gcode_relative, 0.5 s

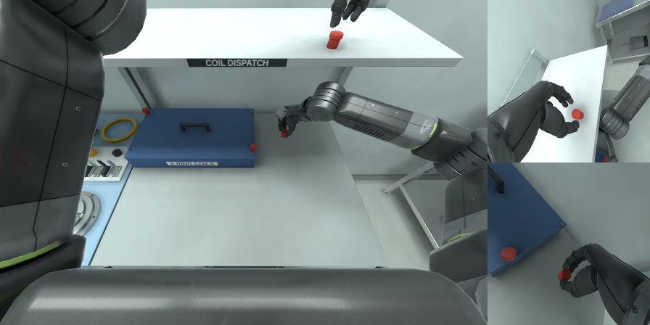R 517 -157 131, 0 0 -100, 97 26 0, 19, tips 16 30 124, 24 64 125, 7 64 125, -10 42 56, -22 42 51. L 476 -188 475, 0 0 -100, -64 76 0, 36, tips 15 -21 125, 23 -72 125, 6 -73 125, -10 -40 66, -21 -39 59. Base. Head 0 54. Camera 84 -2 574, 55 0 -83, 0 -100 0

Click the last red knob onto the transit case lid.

T1 G91 G1 X0.0 Y0.0 Z0.0 A0.0 B0.0 C0.0 S4.4
T2 G91 G1 X2.0 Y0.3 Z-15.9 A0.0 B0.0 C0.0 S36.0
